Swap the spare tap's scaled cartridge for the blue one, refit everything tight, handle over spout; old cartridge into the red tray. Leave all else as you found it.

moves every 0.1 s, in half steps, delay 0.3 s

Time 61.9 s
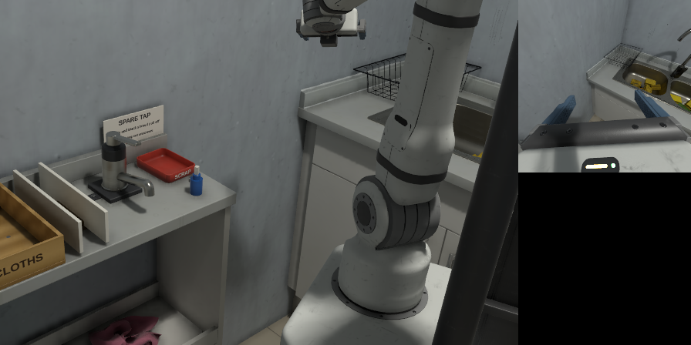C528 R550594594524546585597486480110e568529466

hold
R489500496499506504500
R472502492499514513500
R450506486496524521500
R432510480494534528460
R421512476493540532460
R417514475493540534460
R417516475493540534460
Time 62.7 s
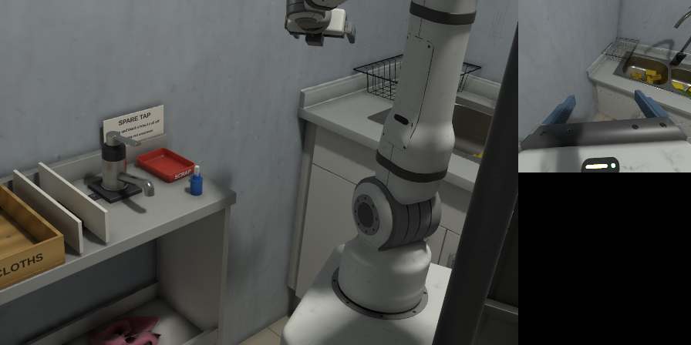C528 R543595592530550581595496468106e567529469

R417516473493540534500
R417516473491540535500
R417516473491540535500
R417518473493540534500
R415520473493540534500
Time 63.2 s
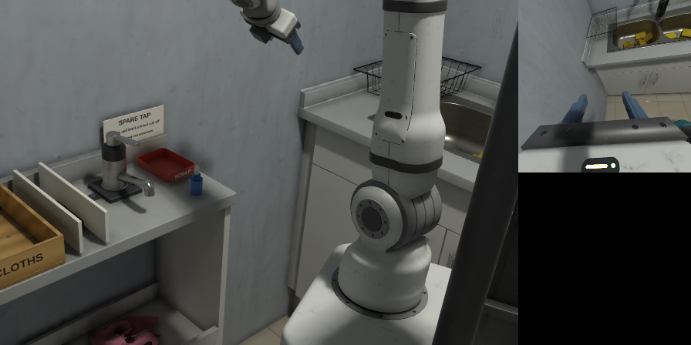C528 R521599585538566565574520436061e558530481

R413520473493540534500
R413520473493540534500
R415522473493540534500
R415522473493540536500
R413522473493540536500
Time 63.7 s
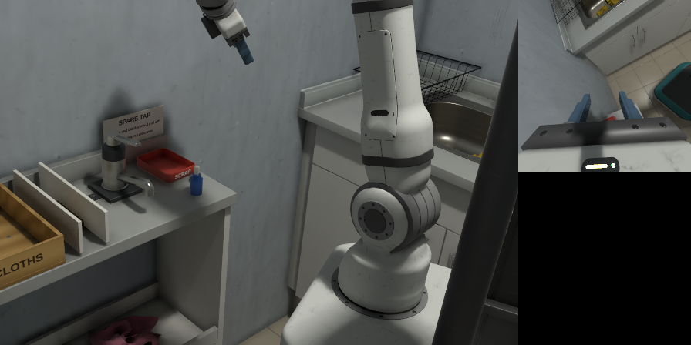C528 R501603579537580548542532415052e545533490

R411522474491540535500
R411522476491540535500
R411524476493540534500
R411524474493540536500
R411524474493540536500
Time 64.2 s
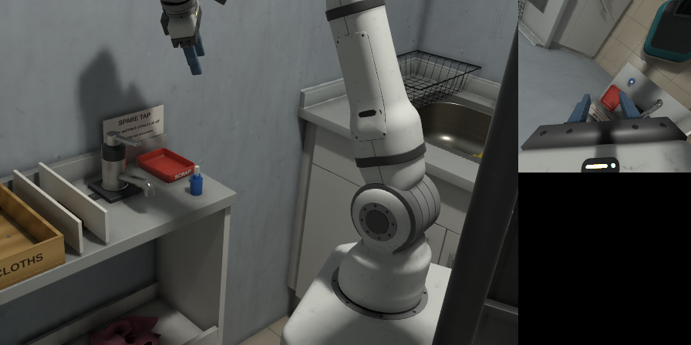C528 R476609572523593530494532405052e534537497

R409524476493540534500
R411526476493540534500
R416524479493536534500
R424522481494534532500
R436518485495528526500
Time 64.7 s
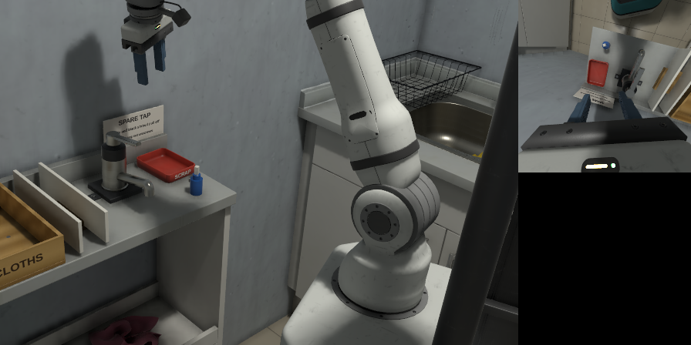C528 R452615566502598520453518414052e526542501

R448514488496522519500
R468508493499514513500
hold
hold
hold
